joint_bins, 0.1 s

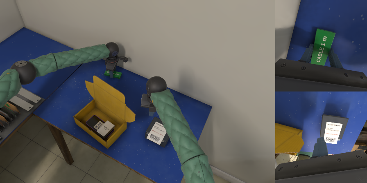R joints 88 42 -86 97 -92 92 -152, 828 -193 194, 0 0 -100, 45 -89 -1, 0. L joints 79 22 -87 46 83 -81 -46, 1053 235 14, 0 0 -100, -94 -34 0, 45. Torso joints 660. Base. Camera 247 -460 1154, 53 33 -78, 57 -82 5

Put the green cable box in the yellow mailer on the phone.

128 128 128 128 128 128 128 0 130 129 129 130 128 126 129 98 128 128 128 128
